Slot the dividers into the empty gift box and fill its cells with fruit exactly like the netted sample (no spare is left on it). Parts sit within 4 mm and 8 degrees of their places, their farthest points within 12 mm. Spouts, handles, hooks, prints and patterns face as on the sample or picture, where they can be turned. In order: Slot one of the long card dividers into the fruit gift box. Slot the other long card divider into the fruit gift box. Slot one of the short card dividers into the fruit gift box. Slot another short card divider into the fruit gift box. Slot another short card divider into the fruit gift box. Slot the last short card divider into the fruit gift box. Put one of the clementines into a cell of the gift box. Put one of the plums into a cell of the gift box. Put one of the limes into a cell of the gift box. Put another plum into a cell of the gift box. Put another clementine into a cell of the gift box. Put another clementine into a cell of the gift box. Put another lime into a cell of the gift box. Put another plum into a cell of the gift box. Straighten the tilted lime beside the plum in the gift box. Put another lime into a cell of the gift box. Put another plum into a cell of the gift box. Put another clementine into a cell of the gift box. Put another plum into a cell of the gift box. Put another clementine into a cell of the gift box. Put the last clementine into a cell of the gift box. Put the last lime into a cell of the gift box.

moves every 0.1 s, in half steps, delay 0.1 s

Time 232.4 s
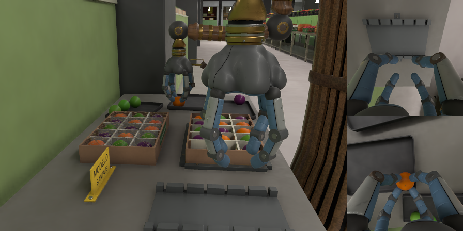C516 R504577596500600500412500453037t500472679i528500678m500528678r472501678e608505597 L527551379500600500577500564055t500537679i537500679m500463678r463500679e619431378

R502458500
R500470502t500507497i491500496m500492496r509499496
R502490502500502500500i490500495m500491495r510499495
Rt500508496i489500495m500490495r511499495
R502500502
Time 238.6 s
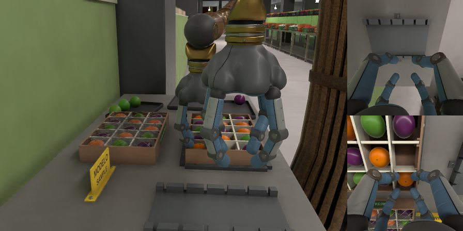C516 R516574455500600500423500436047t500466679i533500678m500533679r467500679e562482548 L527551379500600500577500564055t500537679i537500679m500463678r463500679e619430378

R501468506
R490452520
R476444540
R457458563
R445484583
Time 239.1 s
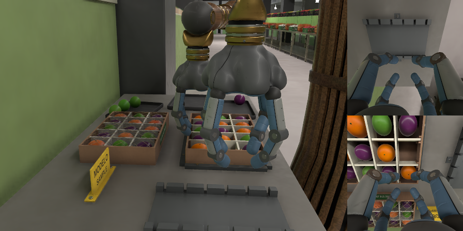C516 R513565459500600500423500436047t500466679i534500679m500533679r467500679e562484553 L527551378500600500577500564055t500537679i537500679m500463678r463500679e619430378

R439498592
R438502594
R439500592
R439500592
R437500589e480502537
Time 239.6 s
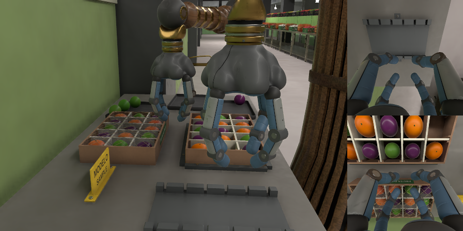C516 R497563482501600499423500436047t500466679i534500679m500533679r467500679e561489566 L527551379500600500577500564055t500537679i537500679m500463678r463500679e619430378

R439502590
R437500591
R439500592
R439500592
R439500592
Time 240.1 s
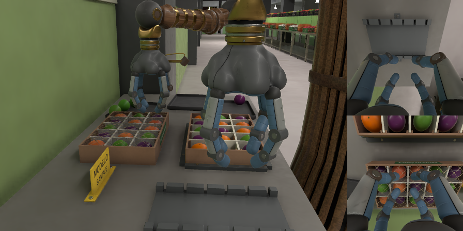C516 R479564507500600500423500436047t500466679i534500679m500533679r467500679e558491576 L527551379500600500577500564055t500537679i537500679m500463678r463500679e619430378

R437500589
R439500590
R439500592
R439500592
R439498590
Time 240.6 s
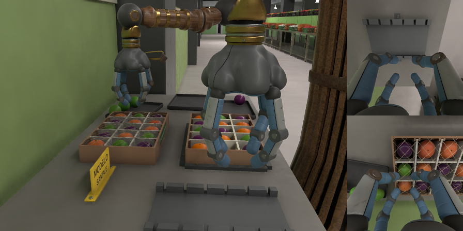C516 R462564531501600500423500436047t500466679i534500679m500533679r467500679e552489584 L527551379500600500577500564055t500537679i537500679m500463678r463500679e619430378

R439498590
R441500590
R442500584
R456498567
R470498547
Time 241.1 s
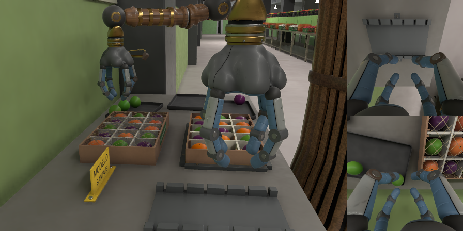C516 R445565554501600500423500436047t500466679i534500679m500533679r467500679e542483590 L527551379500600500577500564055t500537679i537500679m500463678r463500679e619430378

R487498524
R498498510
hold
hold
R502510500500498500500
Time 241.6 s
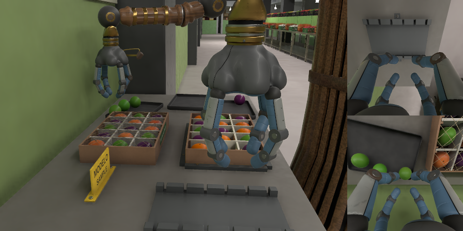C516 R440565561500600500423500436047t500466679i534500679m500533679r467500679e539481592 L527551378500600500577500564055t500537679i537500679m500463678r463500679e619430378

R502524500500496500500
R502540500500492500500
R502548500500488502500
R504544503500488502500
R504534503500492500500t500502500i496500500m500497500r502500500
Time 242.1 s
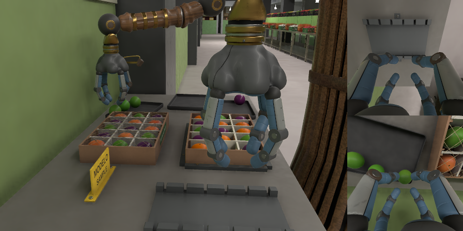C516 R440573560500600500427500431047t500466679i534500679m500533679r467500679e538480591 L527551379500600500577500564055t500537679i537500679m500463678r463500679e619430378

R504522503500496500500t500505500i494500500m500495500r504500500
R504510503m500494499
R502502502t500505500i494500499m500494499r504500500
Rt500505500i495500499m500495500r504500500
Rt500501500i498500499m500499500r501500500
